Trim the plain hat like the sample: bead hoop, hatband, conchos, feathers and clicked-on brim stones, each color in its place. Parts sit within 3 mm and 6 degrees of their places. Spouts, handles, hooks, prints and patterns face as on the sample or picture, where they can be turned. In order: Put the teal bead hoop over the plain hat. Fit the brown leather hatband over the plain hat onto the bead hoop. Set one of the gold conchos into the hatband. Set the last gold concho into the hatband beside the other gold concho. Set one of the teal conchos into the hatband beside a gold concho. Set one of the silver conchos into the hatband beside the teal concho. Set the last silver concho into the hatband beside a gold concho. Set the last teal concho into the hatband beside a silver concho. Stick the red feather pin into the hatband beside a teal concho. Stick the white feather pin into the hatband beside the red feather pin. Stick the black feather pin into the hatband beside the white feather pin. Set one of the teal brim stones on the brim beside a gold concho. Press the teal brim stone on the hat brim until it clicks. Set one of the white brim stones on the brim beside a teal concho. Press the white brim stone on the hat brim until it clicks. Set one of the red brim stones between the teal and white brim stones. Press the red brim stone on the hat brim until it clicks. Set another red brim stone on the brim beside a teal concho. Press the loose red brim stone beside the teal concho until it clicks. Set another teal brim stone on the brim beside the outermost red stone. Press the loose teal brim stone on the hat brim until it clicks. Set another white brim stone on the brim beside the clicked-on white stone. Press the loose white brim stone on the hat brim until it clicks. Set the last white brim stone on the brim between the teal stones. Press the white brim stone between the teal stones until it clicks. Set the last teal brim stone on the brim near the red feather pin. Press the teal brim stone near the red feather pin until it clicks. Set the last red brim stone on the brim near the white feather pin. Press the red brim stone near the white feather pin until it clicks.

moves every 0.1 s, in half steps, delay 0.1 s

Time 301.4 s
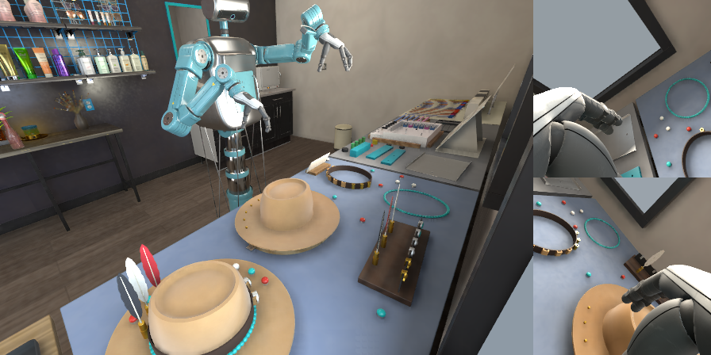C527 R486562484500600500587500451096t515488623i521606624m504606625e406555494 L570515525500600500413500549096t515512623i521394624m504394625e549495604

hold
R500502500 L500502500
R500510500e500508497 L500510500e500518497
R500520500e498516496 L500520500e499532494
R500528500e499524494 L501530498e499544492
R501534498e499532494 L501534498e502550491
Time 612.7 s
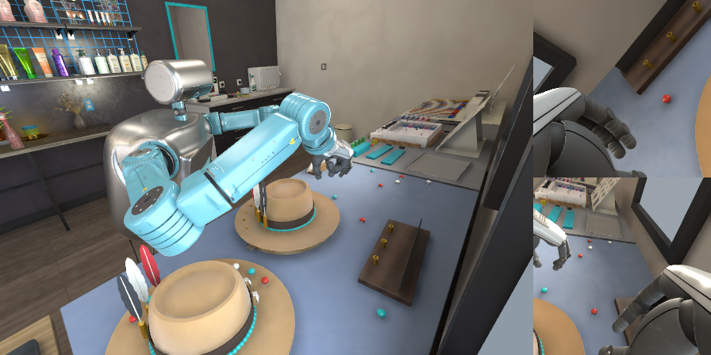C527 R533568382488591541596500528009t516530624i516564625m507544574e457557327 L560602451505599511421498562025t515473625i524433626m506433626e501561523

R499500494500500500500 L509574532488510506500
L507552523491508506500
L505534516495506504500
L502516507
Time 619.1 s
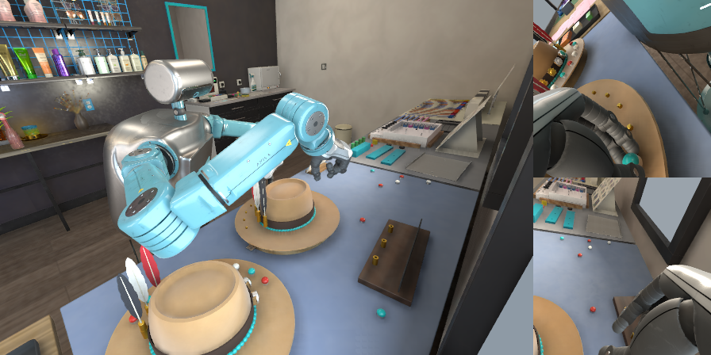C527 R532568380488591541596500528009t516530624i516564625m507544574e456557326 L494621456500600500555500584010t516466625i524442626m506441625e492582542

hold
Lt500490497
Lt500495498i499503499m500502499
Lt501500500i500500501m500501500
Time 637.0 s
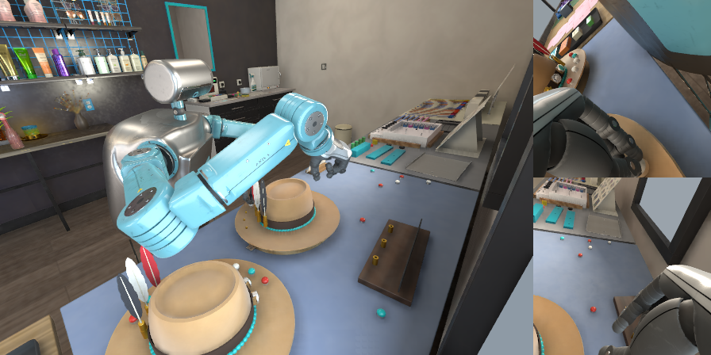C527 R532568380488591541596500528009t516530624i516564625m507544574e456557326 L479619439501600500555500583000t515460624i524450625m506453623e497581528

L505478504502498501500t500510500i502486501m501485502
L508452506500496500500t500514501i500488501m500482502
L521440519500486500500i499489499
L543444536500474500500i499494499m500494500
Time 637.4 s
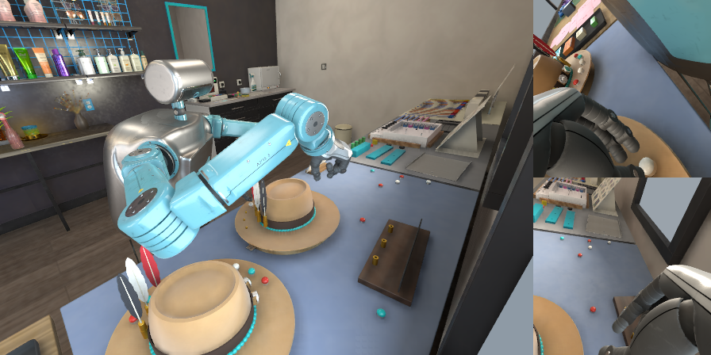C527 R532568380488591541596500528009t516530624i516564625m507544574e456557326 L480612440501600500553499585018t515470624i524438626m506437625e498579528

L564446551499464502500t500502500
L574442561499458502500
L577440564500454500500e478458569
L574444561500456500500e478458556
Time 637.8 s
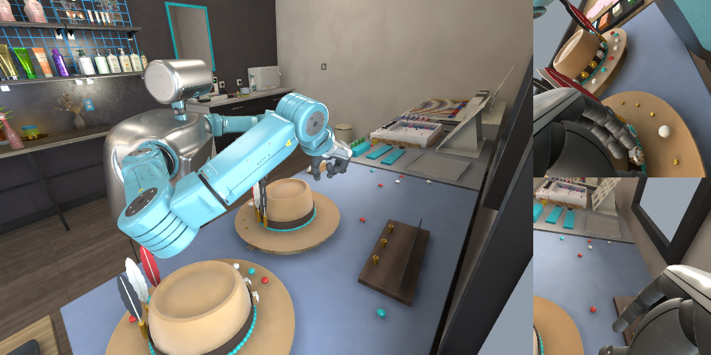C527 R532568380488591541596500528009t516530624i516564625m507544574e456557326 L494600451500600500528500596025t515473625i524433625m506433625e495572540

L567450554500462500500
L554458544500468500500
L540468533501476498500
L527480523501484498500
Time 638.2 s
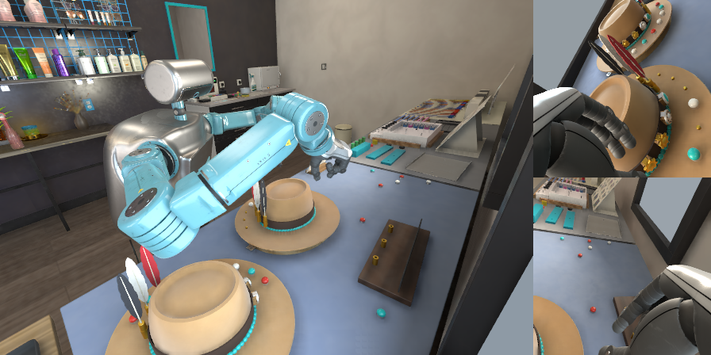C527 R532568380488591541596500528009t516530624i516564625m507544574e456557326 L507590462500600500502500600025t515473625i524433625m506433625e491565550

L518488513500490500500
hold
hold
hold
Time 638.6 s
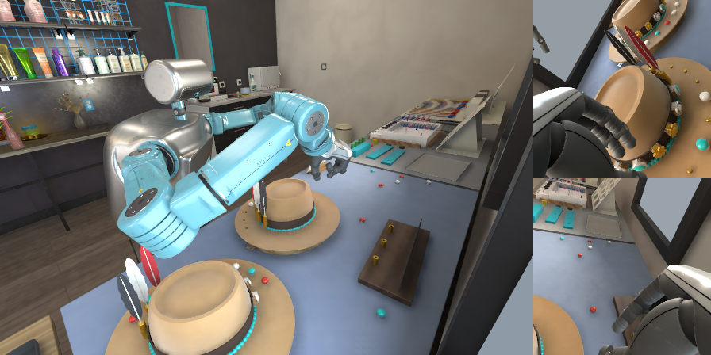C527 R532568380488591541596500528009t516530624i516564625m507544574e456557326 L510588464500600500495500600025t515473625i524433625m506433625e490563552

B501502496
B505509484
B511518467
B516526451
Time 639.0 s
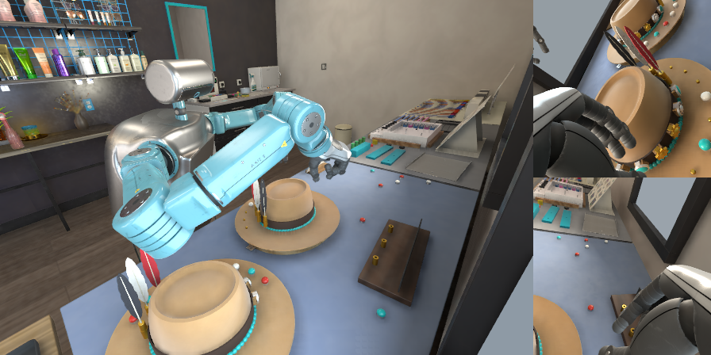C527 R531568378490591541597500525009t516530624i516564625m507544574e455557327 L512588463500600500499500600025t515473625i524433625m506433625e493563552

B520532441
B522535437
B522534437
B520530443
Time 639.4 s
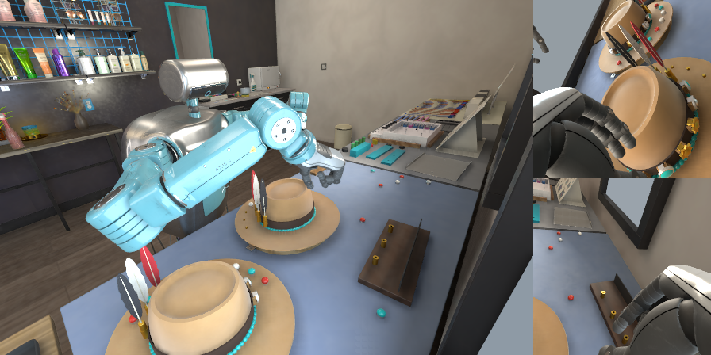C527 R525568368497591542600500507009t516530624i516564625m507544574e441557331 L522588455500600500517500599025t515473625i524433625m506433625e518563546

B515525454
B510517469
B504507486
hold
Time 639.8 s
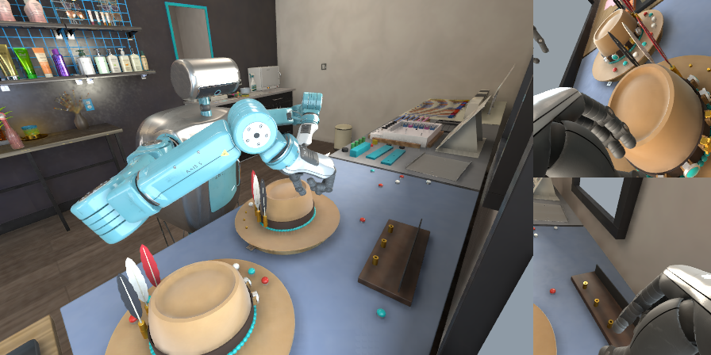C527 R521568362503591542600500494009t516530624i516564625m507544574e431557336 L528588448500600500529500596025t515473625i524433625m506433625e538563538

hold
hold
hold
hold
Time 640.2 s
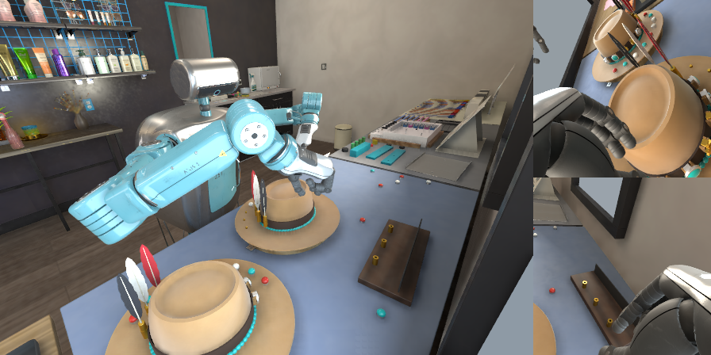C527 R520568362502591542600500494009t516530624i516564625m507544574e431557336 L528588448500600500529500596025t515473625i524433625m506433625e538563538

hold
L512504504500494500500
L526510509500488500500
L542516514500480500500
L558520519500472500500
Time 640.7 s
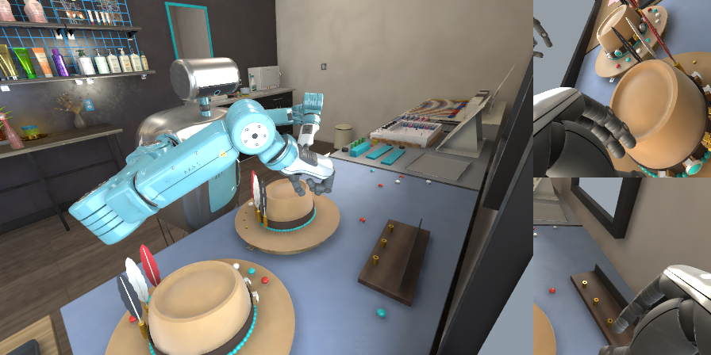C527 R520568362502591542600500494009t516530624i516564625m507544574e431557336 L531589449500600500525500597025t515473625i524433625m506433625e538564539

L578528527500464500500
L594534531500456500500
L605538537500450500500
L611540539500446500500
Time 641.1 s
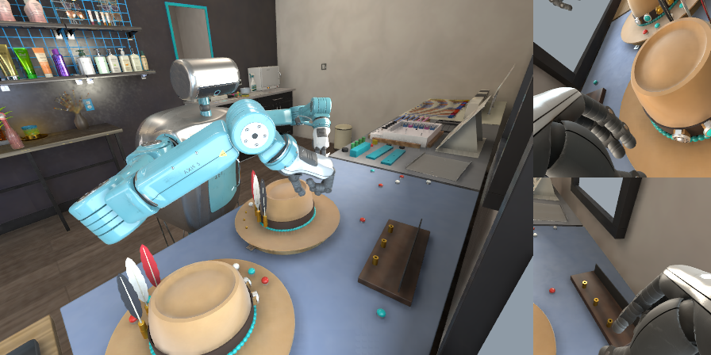C527 R520568362502591542600500494009t516530624i516564625m507544574e431557336 L546594454500600500500500600025t515473625i524433625m506433625e536566546

L614542539500446497500
L615542537500446497500e496508509
L614542539500446500500e499504502
L614540539500446500500e503506492
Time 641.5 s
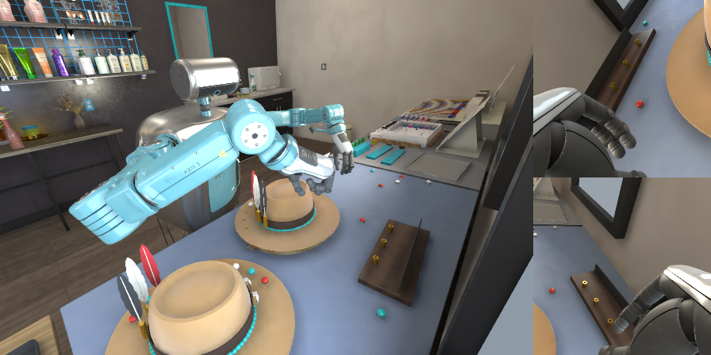C527 R520568362502591542600500494009t516530624i516564625m507544574e431557336 L570603462500600500461500592025t515473625i524433625m506433625e535569550

L614540539500446497500e506510482
L615540537500446497500e508510473
L607538534500448497500
L597536531501452498500
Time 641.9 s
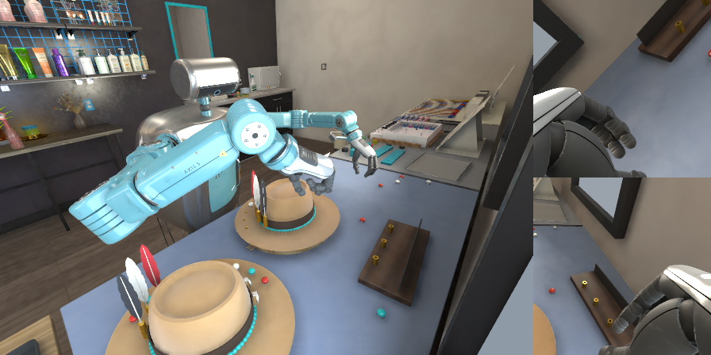C527 R520568362502591542600500494009t516530624i516564625m507544574e431557336 L595612471500600500428500570025t515473625i524433625m507433625e536571546

L583530526501460498500
L565522520500468497500
L546516512500478497500
L530510507501486498500
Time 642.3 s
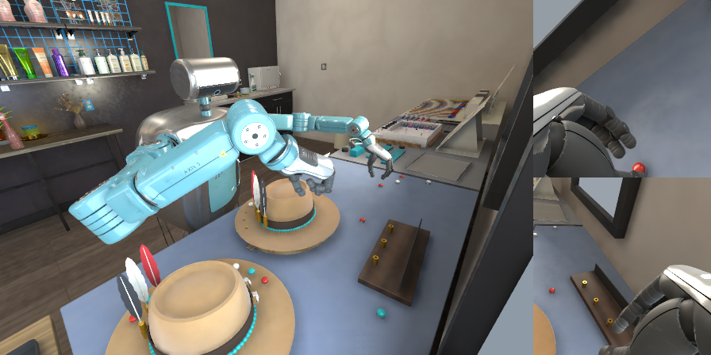C527 R520568362502591542600500494009t516530624i516564625m507544574e431557336 L613619477500600500411500545025t515473625i524433625m507433625e538572537

L515504504
hold
L501500498498500499500
hold
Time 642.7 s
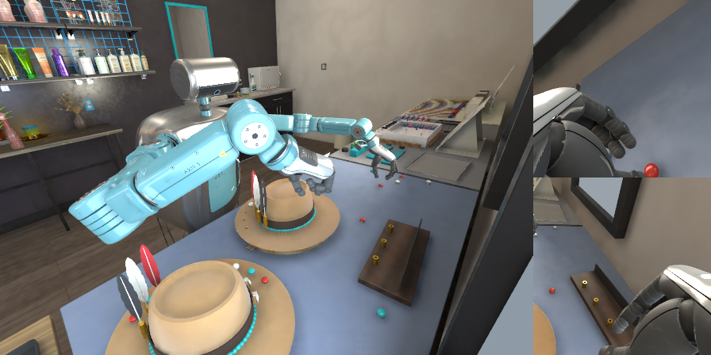C527 R520568362502591542600500494009t516530624i516564625m507544574e431557336 L617620478500600500408500540025t515473625i524433625m507433625e538573534

hold
L498512499
L498524499502500501500
L498534499
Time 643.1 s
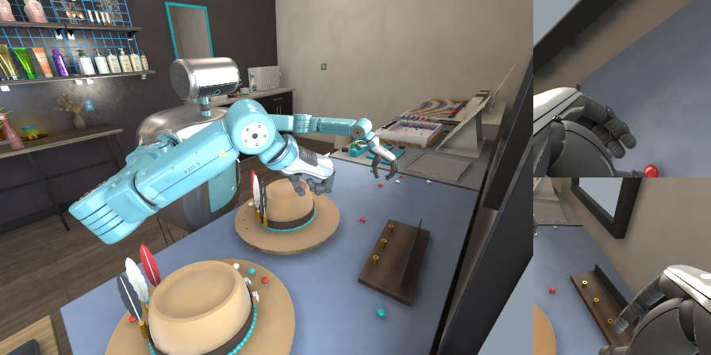C527 R520568362502591542600500494009t516530624i516564625m507544574e431557336 L617621478501600499408501539025t515473625i524433625m507433625e538573534

L499538502
L499534502
L500524500
L500512500
